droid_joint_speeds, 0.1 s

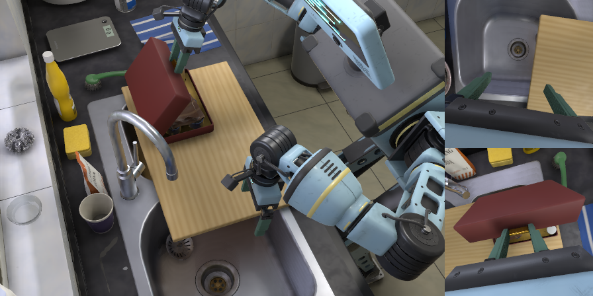R joints 153 47 -90 102 -85 94 -125, 562 -241 185, 36 0 -93, 1 -100 0, 40. L joints 149 47 -90 107 102 -96 54, 520 224 131, 17 -2 -99, -11 -99 0, 110. Torso joints 257. Base. Camera 785 821 1141, -20 -60 -77, -95 33 -1

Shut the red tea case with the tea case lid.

[0.00, 0.39, -0.21, 0.96, -0.26, -0.32, 0.53, 0.69, -0.01, 0.01, 0.00, 0.00, 0.00, 0.01, -0.01, 0.00, 0.001, 0.000, 0.000, 0.00]
